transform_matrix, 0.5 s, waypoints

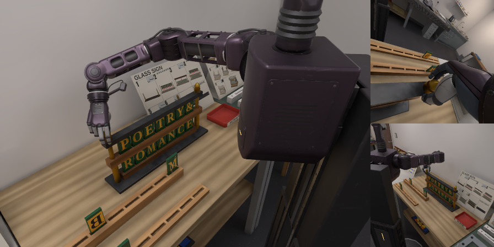R 519 -143 222, 0 0 -100, -25 97 0, 38, tips 12 14 104, 20 64 105, 5 64 105, -8 33 56, -18 33 50. Base. Camera 187 470 729, 10 -81 -58, -99 -12 -1
matrix: -0.968 -0.251 0.001 0.519 -0.251 0.968 -0.002 -0.143 -0.001 -0.002 -1.000 0.222; gripper: 0.038; thumb: 0.012 0.014 0.104; index: 0.020 0.064 0.105; middle: 0.005 0.064 0.105; ring: -0.008 0.033 0.056; little: -0.018 0.033 0.050
base: 0.000 0.000 0.000

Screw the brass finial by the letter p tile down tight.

matrix: -0.968 -0.251 0.001 0.520 -0.251 0.968 -0.003 -0.143 0.000 -0.003 -1.000 0.221; gripper: 0.028; thumb: 0.012 0.019 0.104; index: 0.020 0.059 0.105; middle: 0.005 0.059 0.105; little: -0.018 0.033 0.049
